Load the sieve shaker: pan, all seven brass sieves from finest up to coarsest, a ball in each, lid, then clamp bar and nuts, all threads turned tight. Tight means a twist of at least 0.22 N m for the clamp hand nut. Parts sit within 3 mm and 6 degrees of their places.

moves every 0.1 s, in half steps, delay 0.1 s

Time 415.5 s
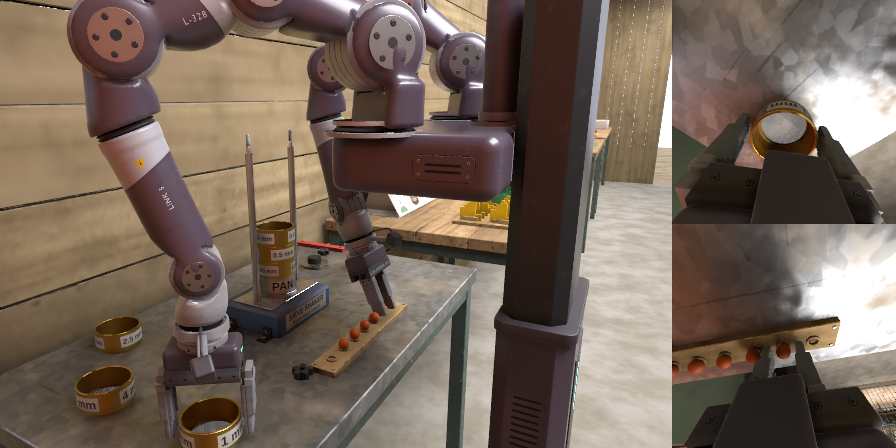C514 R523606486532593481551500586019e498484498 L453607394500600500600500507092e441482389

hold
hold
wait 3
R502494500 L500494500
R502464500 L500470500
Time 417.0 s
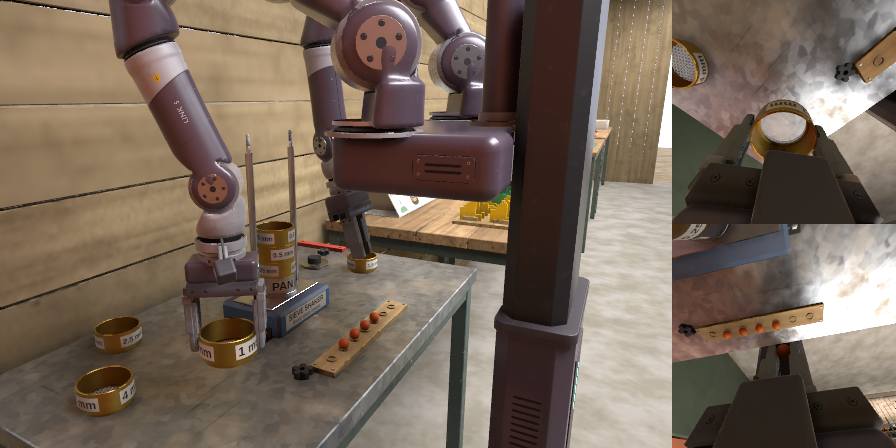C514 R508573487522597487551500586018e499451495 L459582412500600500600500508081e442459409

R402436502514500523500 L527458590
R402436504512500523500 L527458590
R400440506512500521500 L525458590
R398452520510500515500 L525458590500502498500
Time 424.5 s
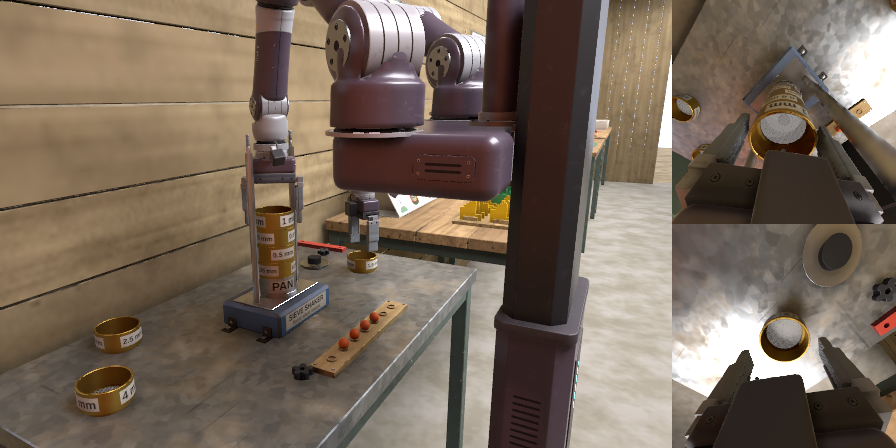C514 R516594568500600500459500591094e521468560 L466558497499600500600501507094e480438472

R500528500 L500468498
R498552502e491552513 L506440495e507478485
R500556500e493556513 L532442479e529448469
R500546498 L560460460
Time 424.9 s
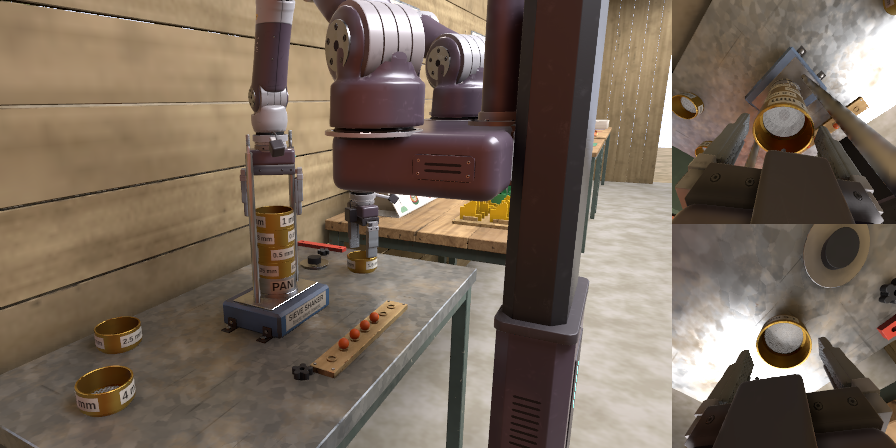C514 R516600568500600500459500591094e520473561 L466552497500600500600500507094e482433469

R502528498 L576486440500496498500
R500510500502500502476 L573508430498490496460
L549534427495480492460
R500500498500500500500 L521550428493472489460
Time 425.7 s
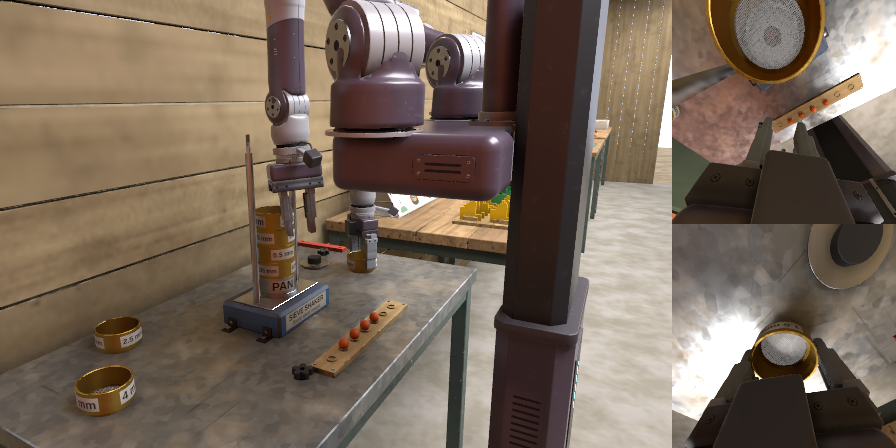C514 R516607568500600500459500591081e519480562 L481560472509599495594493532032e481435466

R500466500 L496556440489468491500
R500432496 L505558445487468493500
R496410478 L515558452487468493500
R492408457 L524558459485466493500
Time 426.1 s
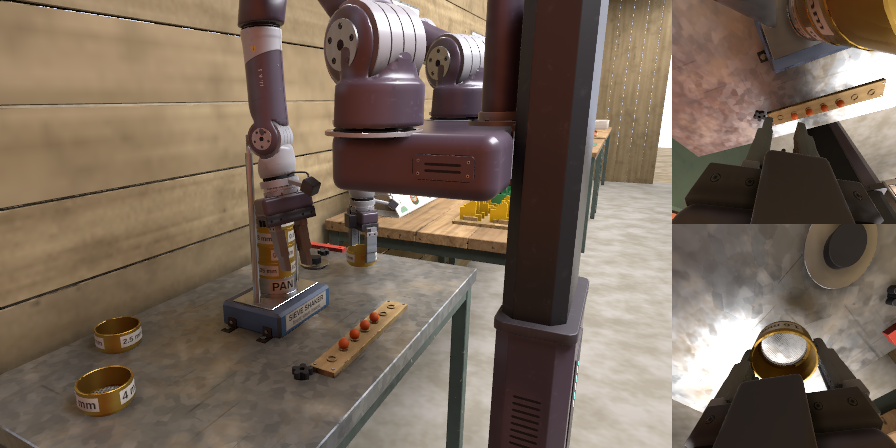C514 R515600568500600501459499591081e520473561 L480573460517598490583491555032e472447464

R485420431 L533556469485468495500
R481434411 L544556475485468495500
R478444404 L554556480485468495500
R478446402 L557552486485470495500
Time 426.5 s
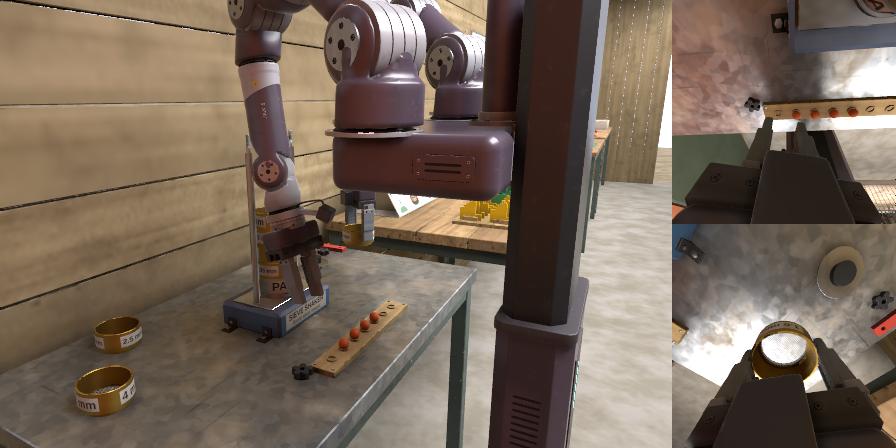C514 R512583555500600501459499591081e515456552 L487585454525595484567494574032e469462466

R478446402 L549542491487476495500
R478444402 L536532496492482497500
R478444402 L520516498496490498500
R478446406 L506504499
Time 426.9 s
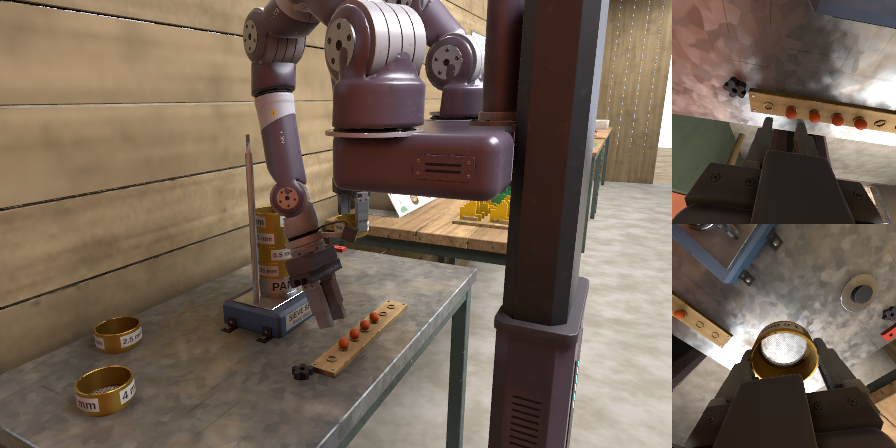C514 R507572535500600501459499591081e506445536 L497595452532593480553500585032e474473469

R482456423500500500500
R486468443
R493484469
hold
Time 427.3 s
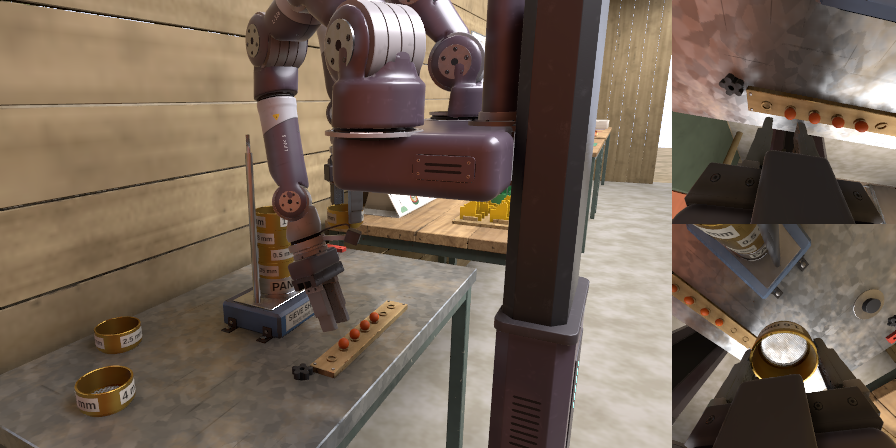C514 R503563519500600501460499591081e503436518 L498596452532593480551500586032e475474469

hold
hold
Re498500500 L512522501e509524507
Re496500500 L522544504e521546510
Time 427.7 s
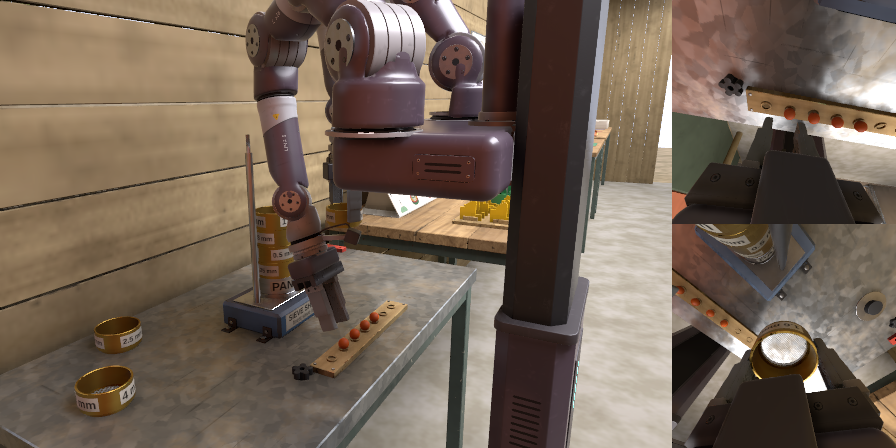C514 R503562518499600501459499591081e503435517 L498596452532593480551500586032e475474469

L522546500e521546506
L514534497
L508520495
L502508498
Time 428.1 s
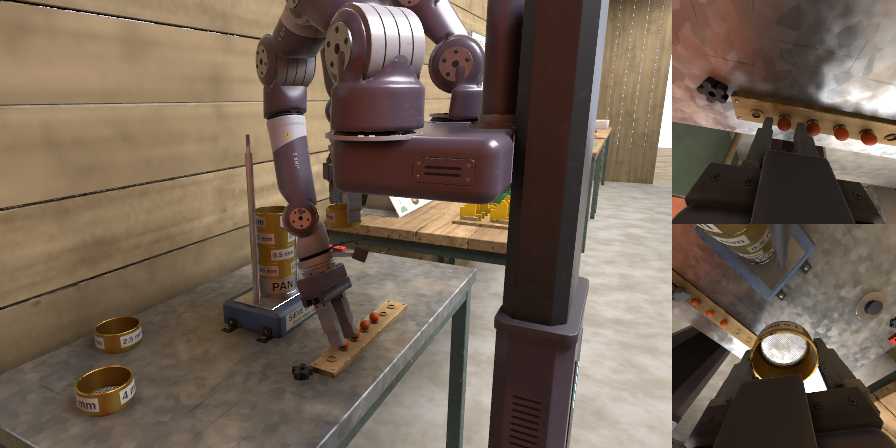C514 R503562518499600501459499591081e503435517 L501604452532593480552500586032e478483471

hold
hold
L502500500
L502500500500500500477
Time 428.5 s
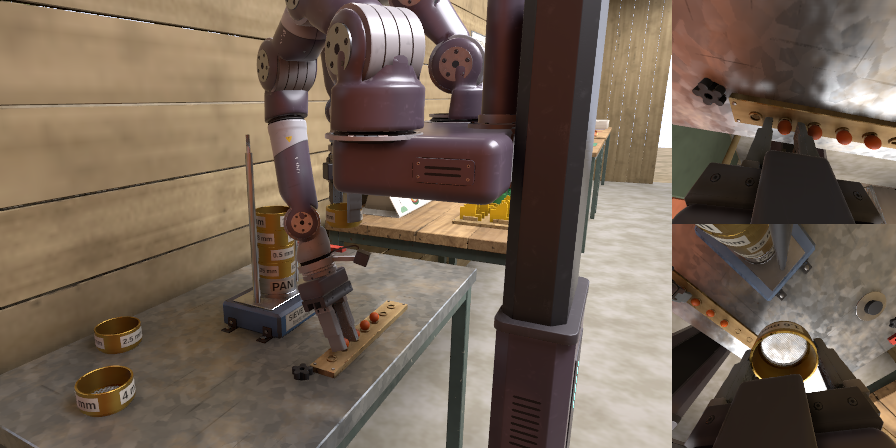C514 R503562518500600501459499591081e503435517 L502605452532593481551500586032e478484470

hold
hold
hold
L500494498
L500464500
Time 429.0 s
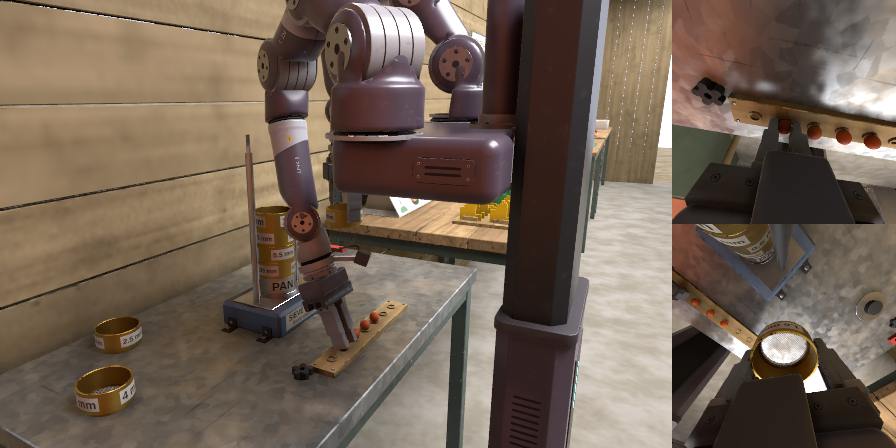C514 R503562518500600501459499591081e503435517 L502605452532593480551500586018e479484471

L498430502502500502500
L491408515502500504500
L483400532505500508500
L473404551505500512500
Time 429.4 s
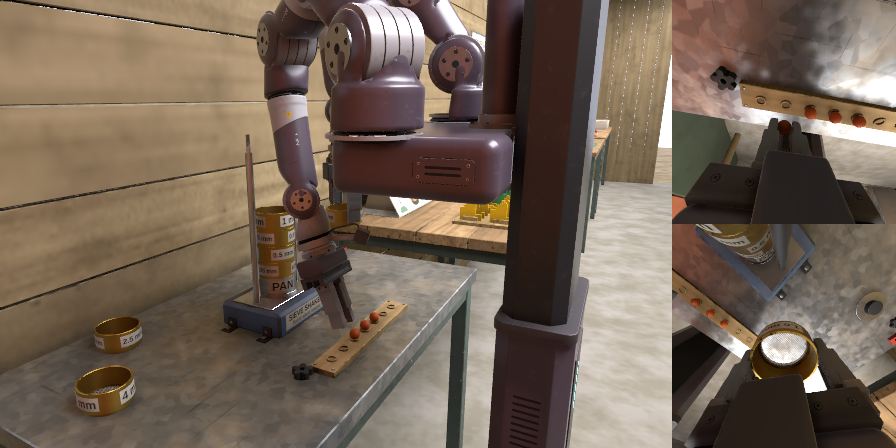C514 R503562518500600501459499591081e503435517 L501593453531594482551499586018e479471470

L464412562508500515500
L461414568510500517500
L459414572512500519500
L459416572512500519500
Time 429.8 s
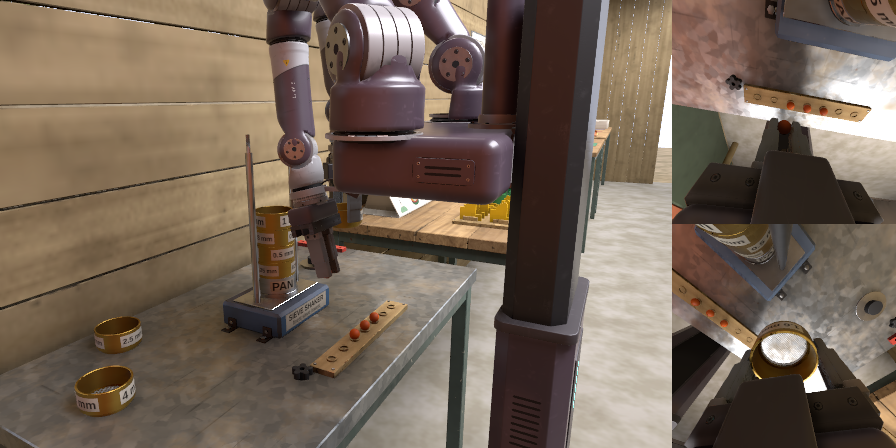C514 R503562518500600501459499591081e503435517 L494573465521597488551500586018e482448471

L459416574512500519500
L459416572512500517500
L455420571510500517500
L439436571508500515500
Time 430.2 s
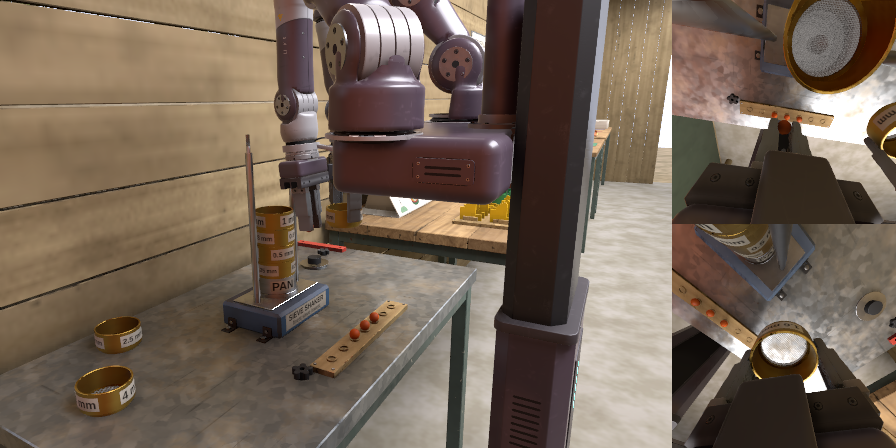C514 R503562518500600501459499591081e503435517 L485555480508600496551499586018e486431469

L425456570505500512500
L427478558
L442492540502500502500
L468498519
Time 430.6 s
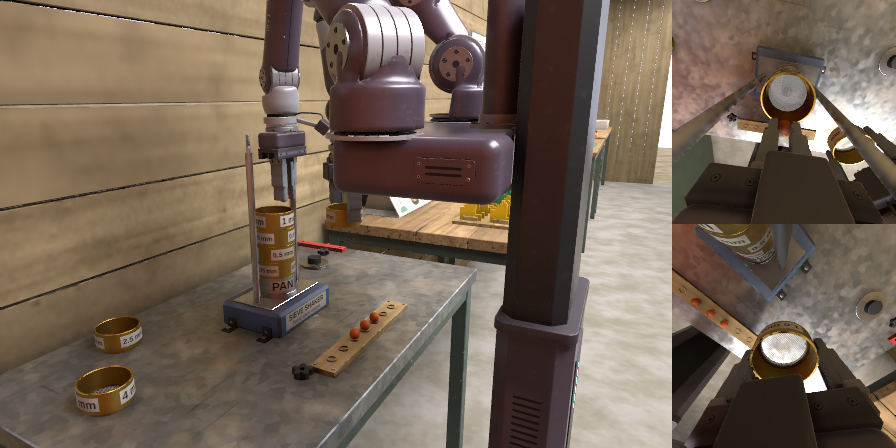C514 R503562518499600501459499591081e503435517 L471545494500600499551500586018e486427465

hold
R502498498
hold
hold
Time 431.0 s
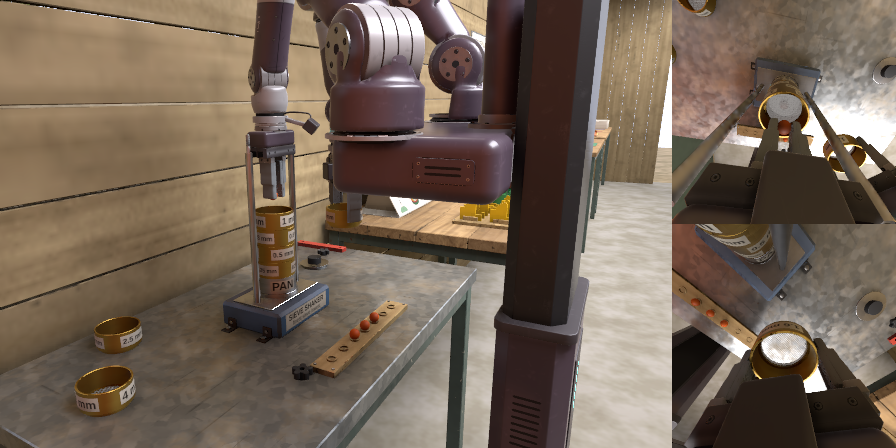C514 R503562518500600501459499591081e503435517 L467545496500600500551500586018e484428466

hold
L500530498
L500556496
L498562498
L500552498
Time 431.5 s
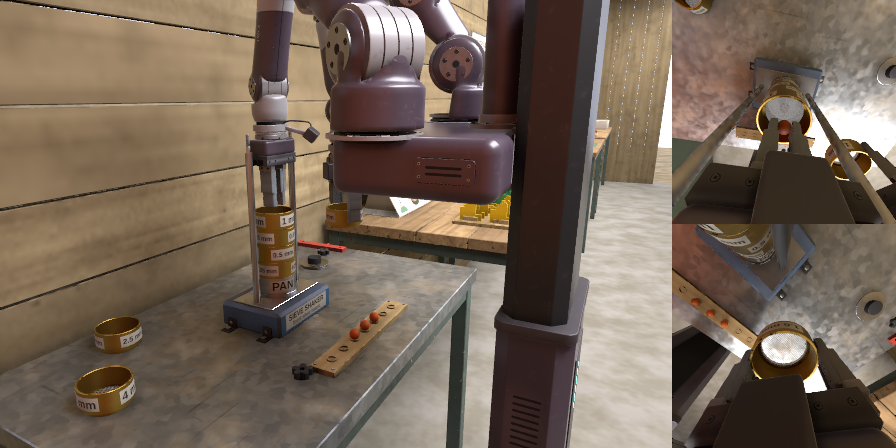C514 R503562518499600501459499591081e503435517 L467551496500600500551500586018e482432469

L502532498
L502514498500500502510
L502504498
hold
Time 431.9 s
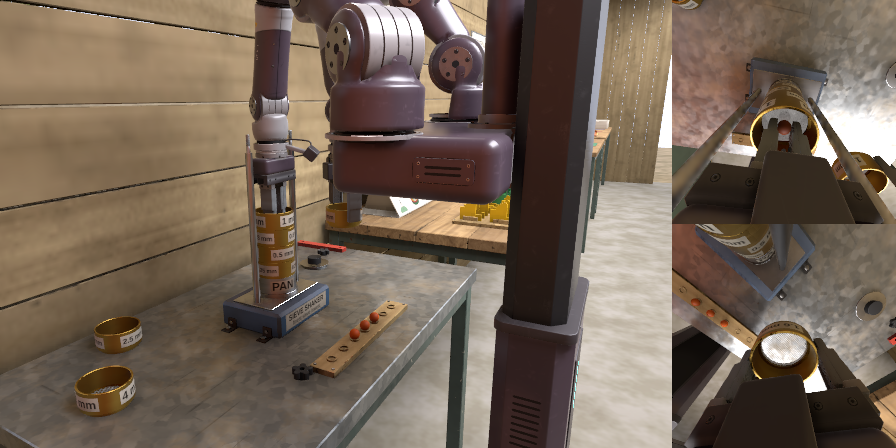C514 R503562518499600501459499591081e503435517 L466558496500600500551500586028e480437472

hold
hold
hold
L502494500
L502466500
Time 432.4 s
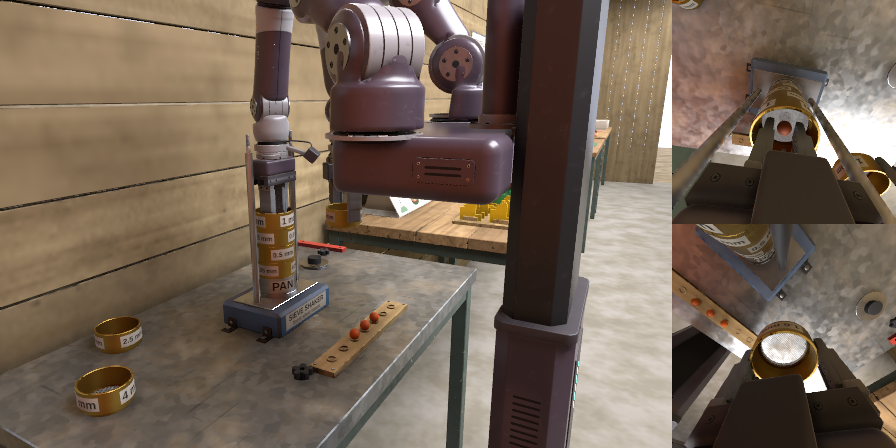C514 R503562518500600501459499591081e503435517 L467559496500600500551500586028e480438472

L507438493
L537444472
L563470447500502498500
L549502425500510498500
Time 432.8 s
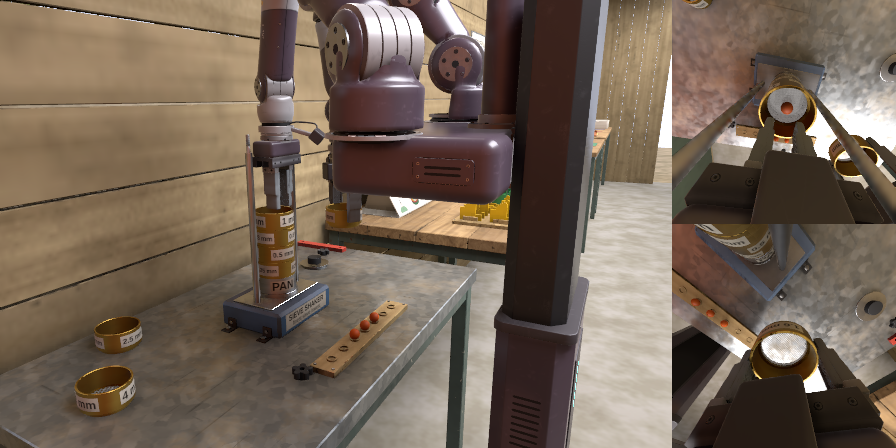C514 R503562518500600501459499591081e503435517 L471549492499600500551500586028e484430467

R497496494 L513526408500520500540
R483482474 L480540404500524500540
R471466453 L463540409500526498540
R471464449 L463534429500522498530
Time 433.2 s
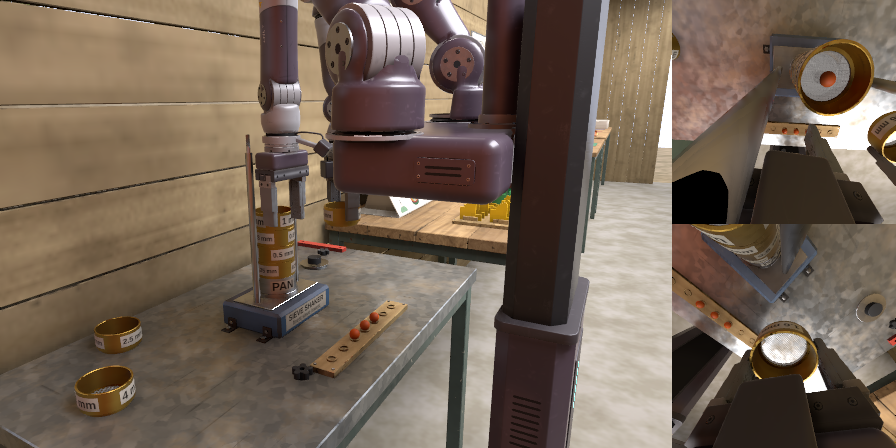C514 R501560514499600501459499591081e503434515 L472555474500600500563500578073e481428464

R478472458e500474460 L469526453500516498500
R481474468e491478469 L471518471500512500500e464518484
R479474470e491476471 L470516477498512502500e474518479
R480476466e500486484 L471518475498512502500e472520481
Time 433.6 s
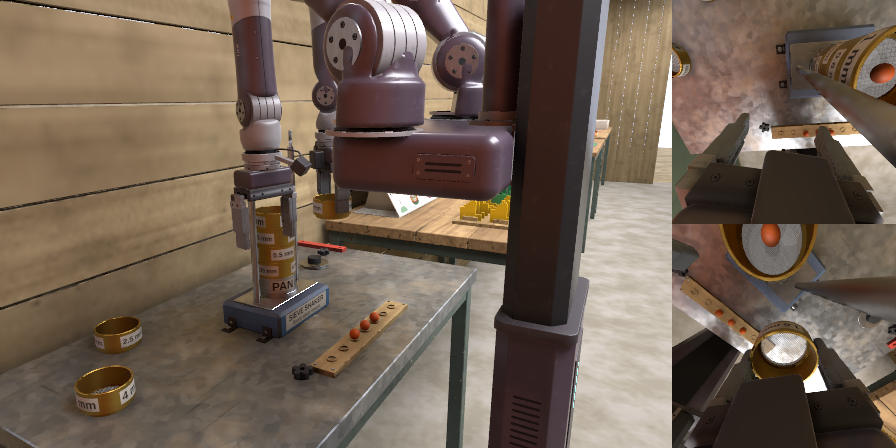C514 R496554506499600501459499591081e503428505 L465561464500600500571499570094e469434461

R480476464 L470518477500512500500
R480476466 L466520483500512500500
R481474468 L465520488500512500500
R481474468 L465520489500512502500
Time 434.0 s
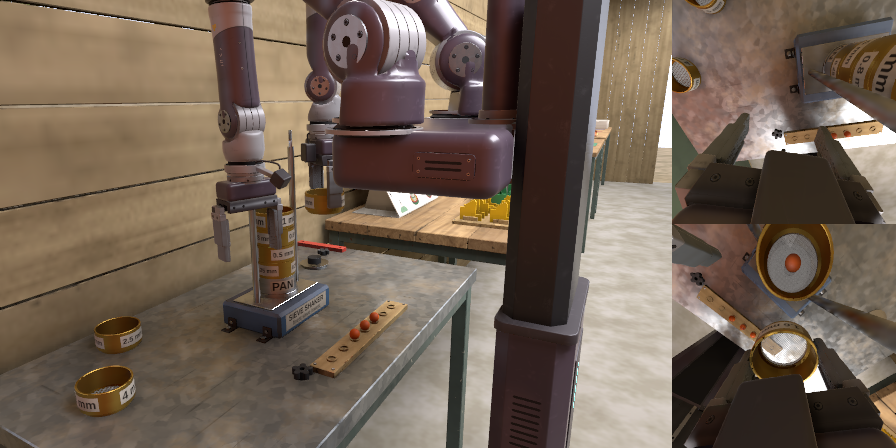C514 R492549498499600500459500591081e504424499 L458565460501600500578500563094e463438457

R476474464 L459522490500514502500
R458466458 L435530496500520502500
R434460460 L412542503500524500500
R414470489 L398546508500526500500
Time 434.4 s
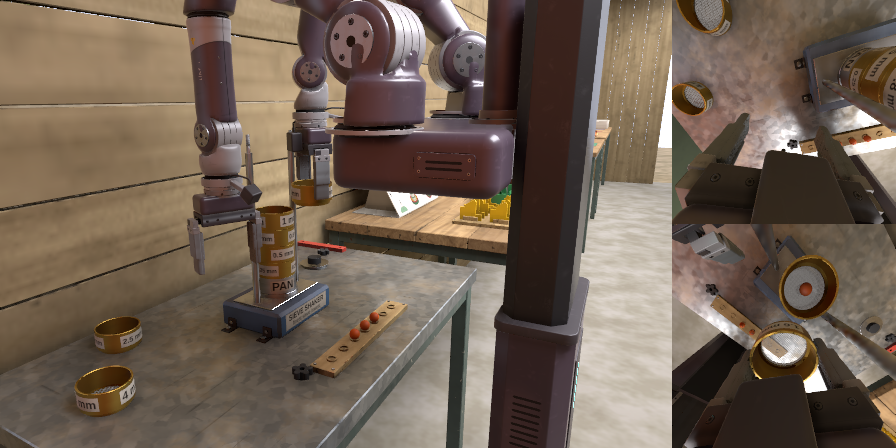C514 R484543491499600501459499591081e507420493 L447571459500600500585500553094e456443454

R410484521 L395544513500526500500
R425494536 L395544515500526502500
R447498531 L397544514500528502500
R474500517 L399544512500528502500
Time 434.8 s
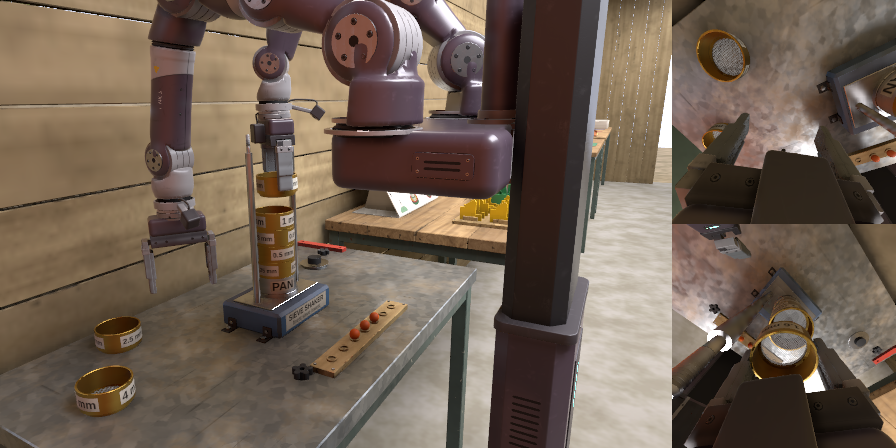C514 R467540494500600500459500591081e504423494 L425581461501600500593499535094e446456450

L399544512500526502500
L397544512502526502500
L401542514502526504500
L419536512500520504500
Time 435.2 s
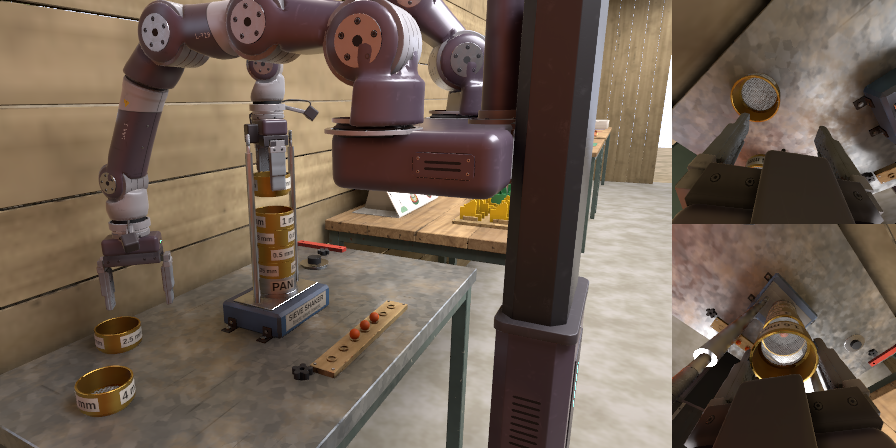C514 R465540495499600500459499591081e503424495 L403590463502600500599498516094e439473447

L442526508500514502500
L470512505500508502500
hold
hold
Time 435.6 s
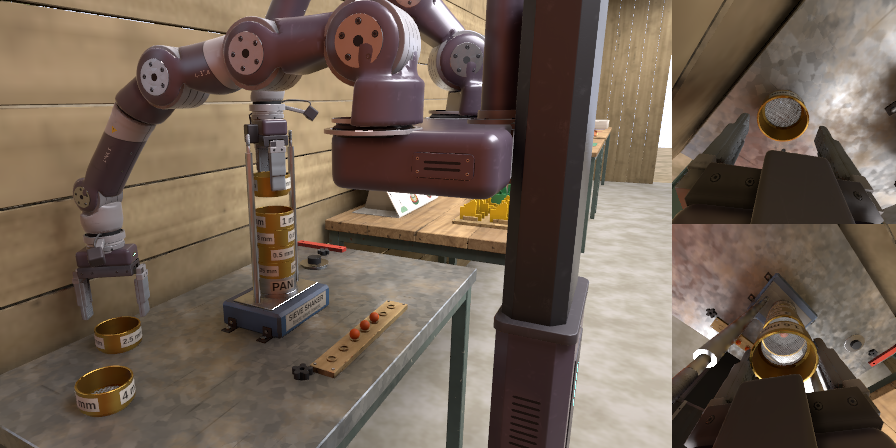C514 R465540495500600500459499591081e503424495 L393594465501600500600499507094e438489445

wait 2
R502498500
hold
R504498498
hold
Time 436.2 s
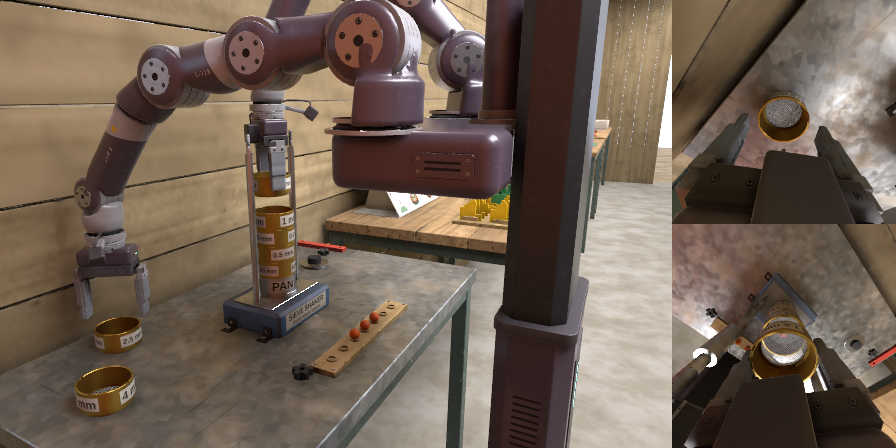C514 R465540495500600500459500591081e503424495 L393594465500600500600500507094e438489445

hold
R502500500
R504518504
R507536505
R506538503
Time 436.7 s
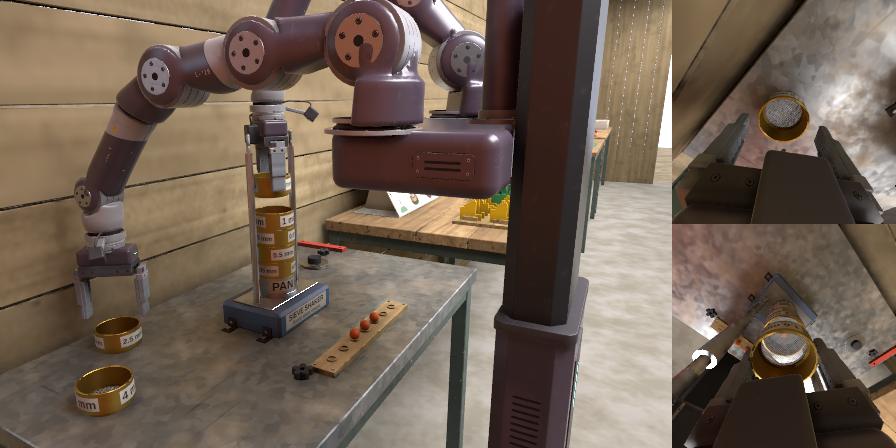C514 R465541495500600500459500591081e502425495 L393594465500600500600500507094e438489445

R506528499500500500500
R504518498
R504512498
R504510500
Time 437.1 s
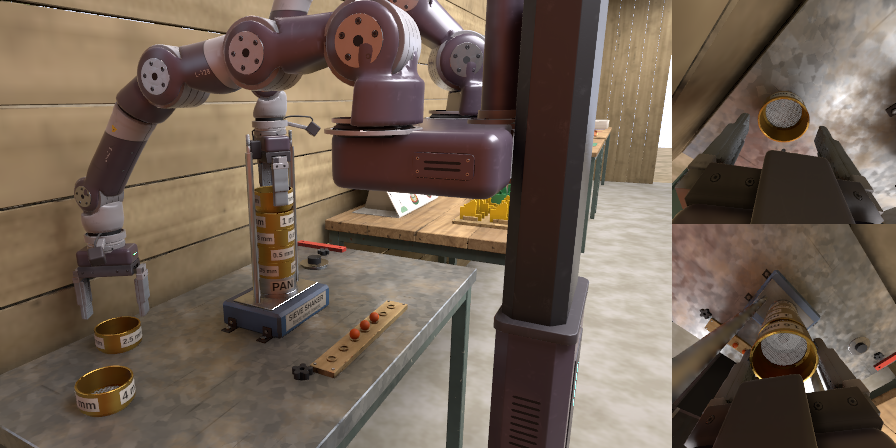C514 R466548496500600500459500591081e498429496 L393594465500600500600500507094e438489445

R504508500
hold
R502500500
hold
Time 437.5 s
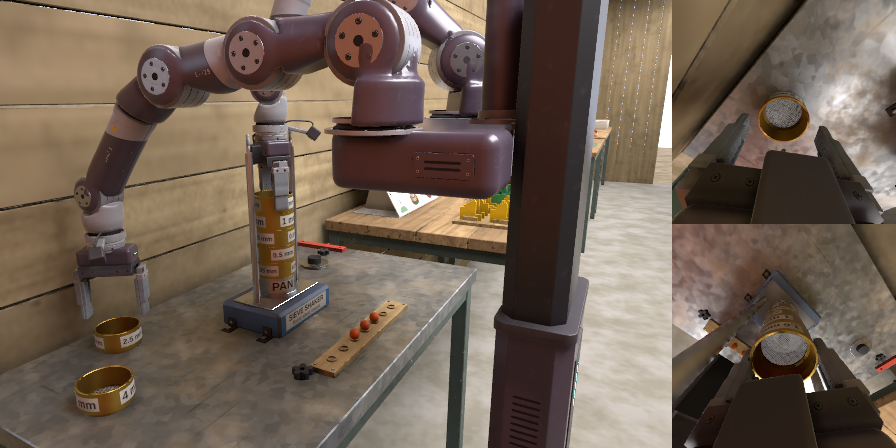C514 R466550496500600500459500591081e497430496 L393594465500600500600500507094e438489445

hold
R502500500500500500513
hold
hold
hold
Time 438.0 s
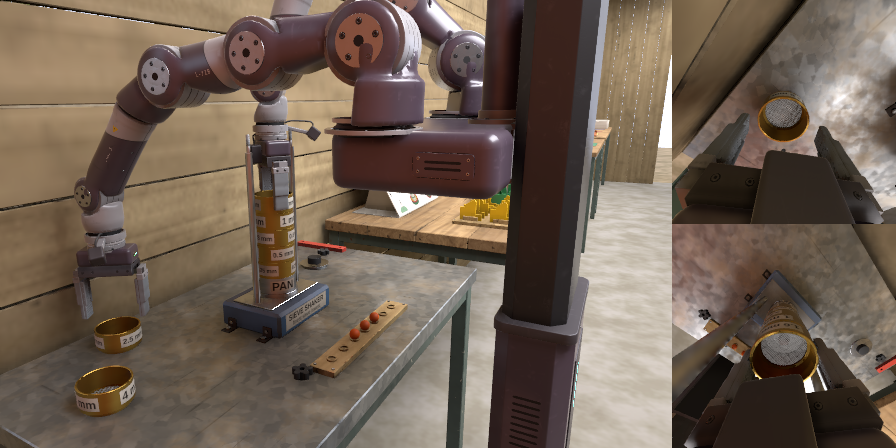C514 R466550496499600500459500591081e497430496 L393594465500600500600500507094e438489445

hold
hold
hold
hold
R504482500 L502512498
